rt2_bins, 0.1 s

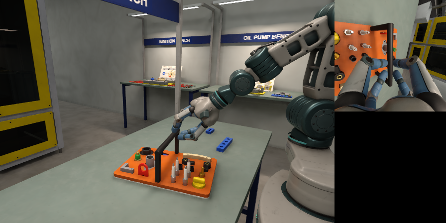R 469 -26 163, 69 19 -70, 66 -55 51, 26, tips 0 -23 157, 23 0 157, 0 23 157, -23 0 157. Base. Camera 131 551 413, 55 -80 -26, -82 -57 1

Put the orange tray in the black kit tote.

0 130 129 125 128 128 128 175 128 119 128 136 128 128 128 136 128 119 128 128 128 128 128
